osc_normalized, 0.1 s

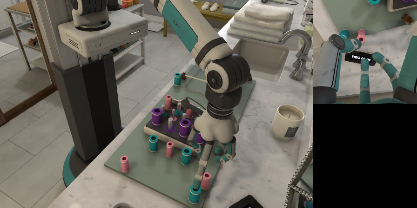R 751 -91 150, 0 1 -100, 79 62 0, 32, tips 0 -24 146, 113 -37 129, 14 19 147, -14 19 146, -113 -37 129. Base. Camera 970 -501 672, -57 54 -62, 69 73 0

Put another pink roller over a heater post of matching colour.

[0.008, -0.015, -0.107, 0.000, 0.000, 0.000, 0.59, 0.000, 0.000, 0.000, 0.000, 0.000, 0.000, 0.000, 0.000, 0.000, 0.000, 0.000, 0.000, 0.000, 0.000, 0.000, 0.000, 0.000, 0.000]
